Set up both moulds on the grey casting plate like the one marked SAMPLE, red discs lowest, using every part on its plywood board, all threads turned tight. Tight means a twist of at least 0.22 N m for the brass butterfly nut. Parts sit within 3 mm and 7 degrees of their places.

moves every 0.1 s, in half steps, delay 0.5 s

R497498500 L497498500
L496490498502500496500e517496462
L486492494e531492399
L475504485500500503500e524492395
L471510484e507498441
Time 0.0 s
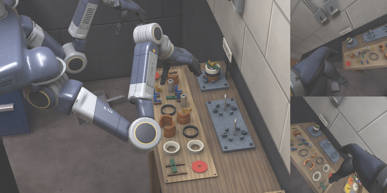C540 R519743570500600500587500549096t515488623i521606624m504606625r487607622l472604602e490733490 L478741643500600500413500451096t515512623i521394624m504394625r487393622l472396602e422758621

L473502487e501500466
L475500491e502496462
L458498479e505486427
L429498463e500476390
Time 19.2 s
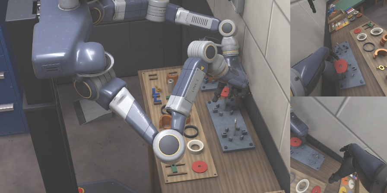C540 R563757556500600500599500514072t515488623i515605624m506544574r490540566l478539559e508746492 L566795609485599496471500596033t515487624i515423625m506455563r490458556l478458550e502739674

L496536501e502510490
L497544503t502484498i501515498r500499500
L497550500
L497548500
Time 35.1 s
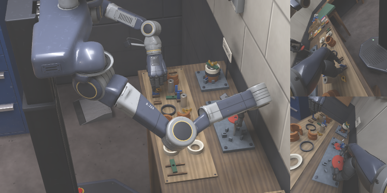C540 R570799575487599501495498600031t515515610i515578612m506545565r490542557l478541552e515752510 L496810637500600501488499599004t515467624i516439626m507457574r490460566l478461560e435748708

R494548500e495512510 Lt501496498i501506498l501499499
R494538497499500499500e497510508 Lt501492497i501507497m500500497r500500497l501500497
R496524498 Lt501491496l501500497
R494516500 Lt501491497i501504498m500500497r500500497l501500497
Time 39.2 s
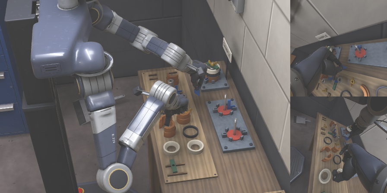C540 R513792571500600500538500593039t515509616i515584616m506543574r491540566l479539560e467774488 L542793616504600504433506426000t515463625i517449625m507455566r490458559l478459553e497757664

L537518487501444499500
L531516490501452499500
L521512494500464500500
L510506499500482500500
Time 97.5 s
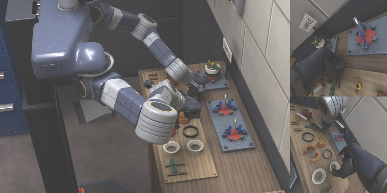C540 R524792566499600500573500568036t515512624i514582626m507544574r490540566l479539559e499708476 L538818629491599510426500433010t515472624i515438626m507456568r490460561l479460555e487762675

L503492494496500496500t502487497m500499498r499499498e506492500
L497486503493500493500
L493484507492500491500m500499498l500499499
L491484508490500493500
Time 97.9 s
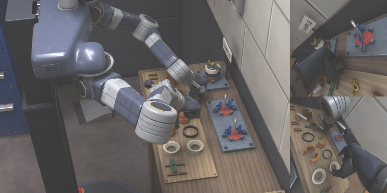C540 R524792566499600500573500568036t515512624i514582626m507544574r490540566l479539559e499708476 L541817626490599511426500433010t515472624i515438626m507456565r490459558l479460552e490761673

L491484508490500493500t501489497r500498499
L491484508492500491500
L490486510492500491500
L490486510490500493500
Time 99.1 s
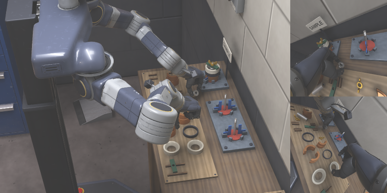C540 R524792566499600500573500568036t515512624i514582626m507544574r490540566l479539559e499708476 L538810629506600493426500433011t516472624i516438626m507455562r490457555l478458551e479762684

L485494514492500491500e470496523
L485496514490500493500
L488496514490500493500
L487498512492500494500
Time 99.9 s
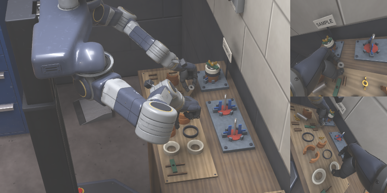C540 R524792566499600500573500568036t515512624i514582626m507544574r490540566l479539559e499708476 L534807634518596480426500433011t516472624i516438626m507455562r490457555l478458551e464762694

L493500507496500496500
hold
hold
L497498500
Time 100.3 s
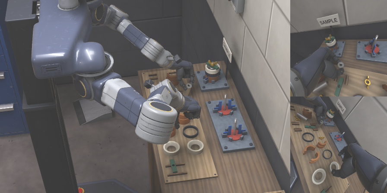C540 R524792566499600500573500568036t515512624i514582626m507544574r490540566l479539559e499708476 L531808637523594474426500433011t516472624i516438626m507455562r490457555l478458551e455762697

L494498503
L493498504
L493500507
L494500506t501491498i501509497
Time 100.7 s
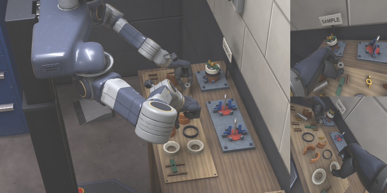C540 R524792566499600500573500568036t515512624i514582626m507544574r490540566l479539559e499708476 L531808638525593472425500433011t516472624i516438626m507455562r490457555l478458551e453762698

Lt500497499i500503499
L497498500t500501500i500499500
Lt500502500i500498500
Lt500503500i500497500
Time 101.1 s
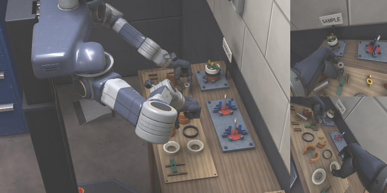C540 R524792566499600500573500568036t515512624i514582626m507544574r490540566l479539559e499708476 L530808639525593472426500433011t516472624i516438626m507455562r490457555l478458551e451761699

L497500500t500504500i500496500
Lt500507500i500491500m500501505r500502504l500502504
Lt500504500i500493499m499501506l500501503
Lt500501500m499500506r500502507l501502506
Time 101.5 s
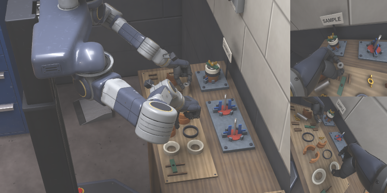C540 R524792566499600500573500568036t515512624i514582626m507544574r490540566l479539559e499708476 L530808639525593472426500433013t515474624i515436626m507455562r490457555l478458551e451761699

Lm499500506l501501504
Lm500500505r500500502l500500503
L497498500m500501504r500500502l500500502
L497496500501500501500i500501500m500500502r500500502
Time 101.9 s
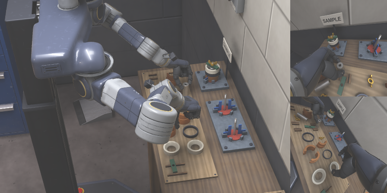C540 R524792566499600500573500568036t515512624i514582626m507544574r490540566l479539559e499708476 L529808639525593472426500433022t515480624i515428626m507456566r490458559l478460553e451761699

L500494500508498506500m500500502
L503492497515496513500r500500502l501500501
L502492496519496517500e564498481
L500494494521498519500r500501501
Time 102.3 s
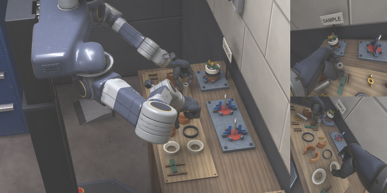C540 R524792566499600500573500568036t515512624i514582626m507544574r490540566l479539559e499708476 L529808639525593472426500433022t515479624i515427625m506456573r490459563l478460558e451761699

L502492496519498517500
L500492497518496516500
hold
L500498500503500503500
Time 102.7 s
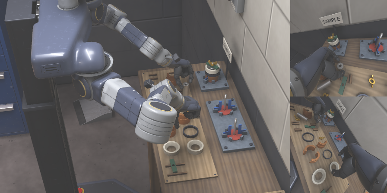C540 R524792566499600500573500568036t515512624i514582626m507544574r490540566l479539559e499708476 L529807639517597482427500432022t515479624i515427625m506456574r490459565l479461559e460761696

hold
L497500500500500500500
hold
L497502497500496500500
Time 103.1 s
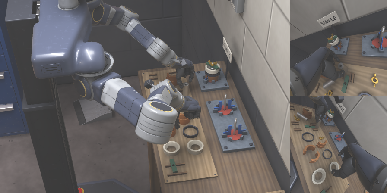C540 R524792566499600500573500568036t515512624i514582626m507544574r490540566l479539559e499708476 L529806639506600494428500430022t515479624i515427625m506456574r490460566l479461559e470761692

L497506497500492500500
L496510498500492500500
L497512500
L497508500
hold
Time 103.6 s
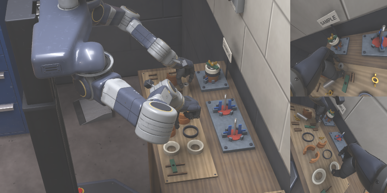C540 R524792566499600500573500568036t515512624i514582626m507544574r490540566l479539559e499708476 L529806639506600494428500430022t515479624i515427625m506456574r490460566l479461559e470761691

hold
Lt500496500i500503500
L500500500t500489500i500511500
Lt500495500i500506500
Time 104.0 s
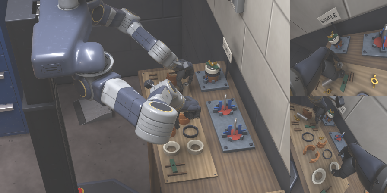C540 R524792566499600500573500568036t515512624i514582626m507544574r490540566l479539559e499708476 L529808638506600494431500427022t515479624i515427625m506456574r490460566l479461559e470763690

Lt500494499i500505499m500500499r500500499
Lt501487497i502511497m500500497r500500497l500500498
Lt502480494i503518494
L497498500m500500497r500500497l501500497
L497494500t501481494i502518494m500500497r500500497
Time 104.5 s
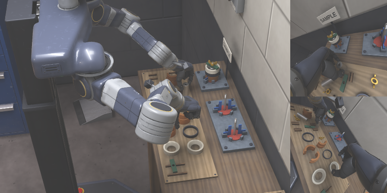C540 R524792566499600500573500568036t515512624i514582626m507544574r490540566l479539559e499708476 L529808638506600494431500427013t515472625i515433625m506456574r490460566l479461559e470763690

L499486499m500500497l501499498
L507464493m500500497r500500497l500500498e521488496
L517440486m500500497l500500498e540480490
L528418477t502481494m500500497r500499497l500500498e557474479
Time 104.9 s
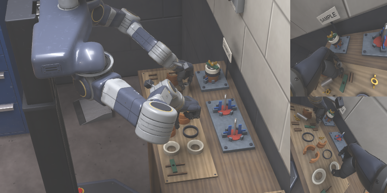C540 R524792566499600500573500568036t515512624i514582626m507544574r490540566l479539559e499708476 L529809638506600494431500427008t516469624i516436625m506456571r490460563l479461557e470763690

L536408468e569468468
L546412462m500500497r500499498l500499498e576462458
L556424455500498500500e578460451
L567448445e572462440
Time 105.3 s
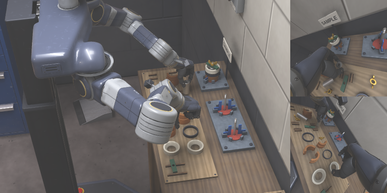C540 R524791566499600500573500568036t515512624i514582626m507544574r490540566l479539559e499708476 L531801637506600494431500427008t515469624i515436625m506456567r490460560l479460554e474761689

L575474437t502482494m500499499r499499499l500499499e564468434
L580496436499498499500e554474429
L578508437e546478426
L565512449500498497500r500498499e533482439
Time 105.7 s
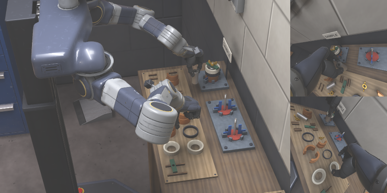C540 R524792566499600500573500568036t515512624i514582626m507544574r490540566l479539559e499708476 L542783629506600494432500427008t515469624i515436625m506456564r490459557l479459552e490753681

L546510464
L525506482
hold
hold
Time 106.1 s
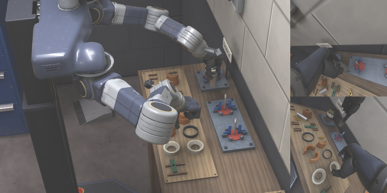C540 R524792566499600500573500568036t515512624i514582626m507544574r490540566l479539559e499708476 L559781615505600494433499426009t515469624i515436625m506455563r490458556l478458551e503747665

hold
hold
hold
hold
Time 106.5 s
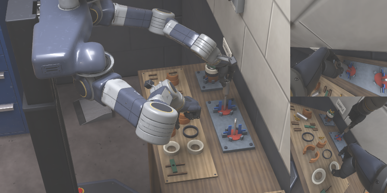C540 R524792566499600500573500568036t515512624i514582626m507544574r490540566l479539559e499708476 L566783609506600495433500425009t515469624i515436625m506455563r490457556l478458551e506745659

L497498503
hold
L497498503
hold
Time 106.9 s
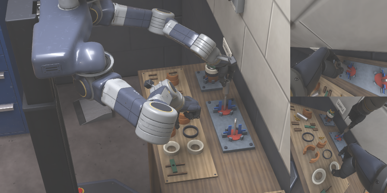C540 R524792566499600501573500568036t515512624i514582626m507544574r490540566l479539559e499708476 L566783610506600495433500425009t515469624i515436625m506455563r490457556l478458551e505745659

hold
L497502500
L497506500
L497508500
L497508500
L497510500
L499514501
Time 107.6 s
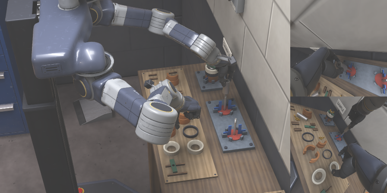C540 R524792566499600500573500568036t515512624i514582626m507544574r490540566l479539559e499708476 L566783610507600494433500425009t515469624i515436625m506455563r490457556l478458551e505746659

L499520501
L497526503
L496528501
L499524501
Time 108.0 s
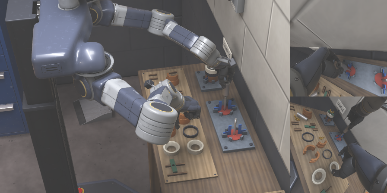C540 R524792566499600500573500568036t515512624i514582626m507544574r490540566l479539559e499708476 L566786609506600494433500425009t515469624i515436625m506455563r490457556l478458551e505747659

L499520501
L497522500
L496530501e496508501
L497534503e496508501
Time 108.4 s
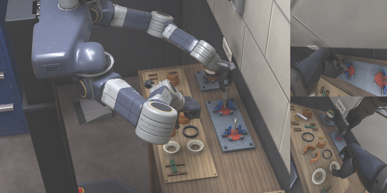C540 R524792566499600500573500568036t515512624i514582626m507544574r490540566l479539559e499708476 L566791609506600494433500425009t515469624i515436625m506455563r490457556l478458551e504750659

L499534501
L497528500
L497520500
L497512503
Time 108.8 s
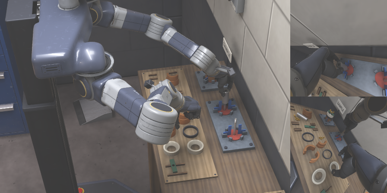C540 R524792566499600500573500568036t515512624i514582626m507544574r490540566l479539559e499708476 L566797609507600495433500425009t515469624i515436625m506455563r490457556l478458551e503752658

L497506503
hold
hold
R474520530503500503500 Lt501486496i502514496
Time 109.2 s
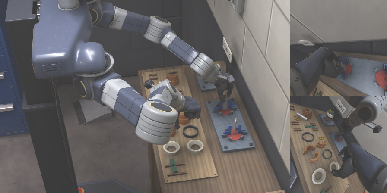C540 R524792566499600500573500568036t515512624i514582626m507544574r490540566l479539559e499708476 L566804609506600494433500425009t515469624i515436625m506455563r490457556l478458551e501754658

R448542558506500506500 Lt501495499i501505499
R440548565507500507500 Lt500501500i500499500
R450542555507500504500e523590533 L496496504500502500500t500502500i500498500
R469524535 L484484515500514500500t500503500i500497500
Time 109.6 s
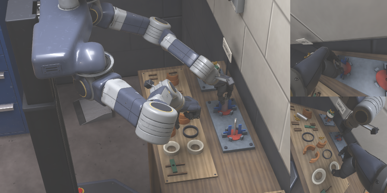C540 R524792566499600500573500568036t515512624i514582626m507544574r490540566l479539559e499708476 L566805610507600494433500426009t515469624i515436625m506455563r490457556l478458551e501755658

R487508512 L470474529500528500500t500499500i500501500
L451480550500548500500t500505500i500496500m500500501r500501501l500500501e451504599
L437492565500564500500t500514500i500487500m500501505r500502504e425504624
L430500569500570500500t500516500i500486500m500500506r500501503l501502505e403498628
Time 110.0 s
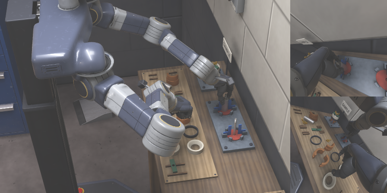C540 R514800577495600505573501568036t515512624i514582626m507544574r490540566l479539559e505729482 L566805610506600494433500426011t516471624i515434625m506455563r490457556l478458551e501755658

L432500565500570500500i500490500m500500506r500501506l500501503e394486615
L439500558500570500500m500500506l501502505e398470599
L449500551500570500500m500501505r500500502l501501504e410454582
L459500541501570501500r500500502l501501504
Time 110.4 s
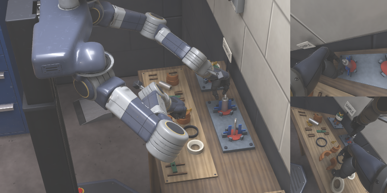C540 R512802580495600506573500568036t515512624i514582626m507544574r490540566l479539559e506731483 L558801617505600493415500447016t516474624i515431625m506455564r490458556l478458551e490756678

L468500533500570503500r500500502l500500502
L477500525499566501500
L484498521500562500500r500500502
L487498518501560499500
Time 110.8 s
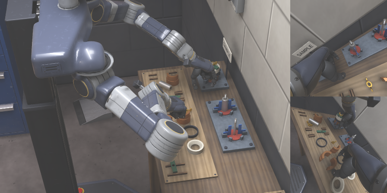C540 R512802580495600506573500568036t515512624i514582626m507544574r490540566l479539559e506731483 L544802630501600492400501497035t515488624i515419625m506456572r490459563l478461556e469750700

L488498517500560500500r500501501
L485498517500564500500
L484498515499568499500
L483498514499572499500
